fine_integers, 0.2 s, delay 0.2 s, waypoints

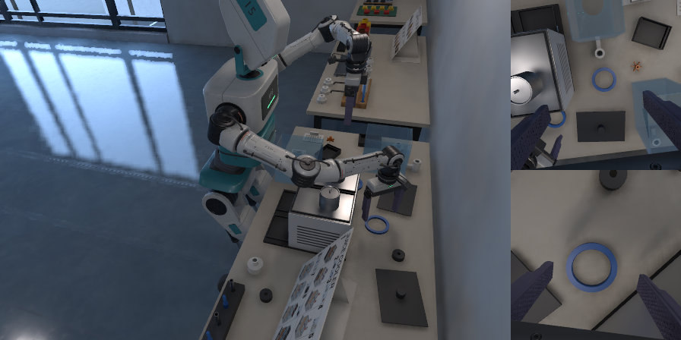R 601 -141 802, 1 -2 -100, -81 -59 1, 116. L 437 61 1096, 0 0 -100, 0 100 0, 128. Base. Camera 521 -1160 1809, -28 72 -63, 95 32 -6
60119,-14054,80249,27850,-14220,234,11600,43651,6149,109612,-24,31402,3,12800,0,0,0

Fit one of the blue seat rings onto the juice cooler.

59878,-12958,77332,27612,-14952,39,11600,43654,6136,109607,-20,31407,-14,12800,-12,-3,2
